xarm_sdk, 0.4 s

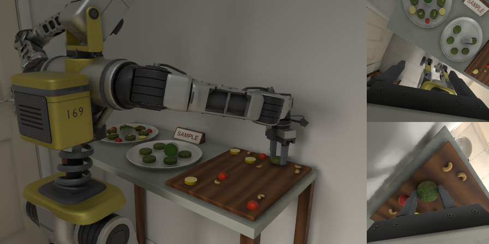R 553 -378 35, 0 0 -100, -60 -80 0, 50. L 218 218 332, 14 3 -99, 20 -98 0, 110. Base. Camera -491 -678 462, 79 54 -27, 56 -83 0
right.set_servo_cartesian([553.3, -377.7, 35.3, 180.0, -0.1, -36.5])
right.set_gripper_position(384)
left.set_servo_cartesian([218.4, 217.5, 331.7, 180.0, -8.4, 11.6])
left.set_gripper_position(850)
base.move(0.0, 0.0, 0.0)

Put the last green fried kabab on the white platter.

right.set_servo_cartesian([553.2, -377.6, 57.7, 180.0, -0.2, -36.6])
right.set_gripper_position(365)
left.set_servo_cartesian([218.2, 217.6, 331.7, 180.0, -8.4, 11.6])
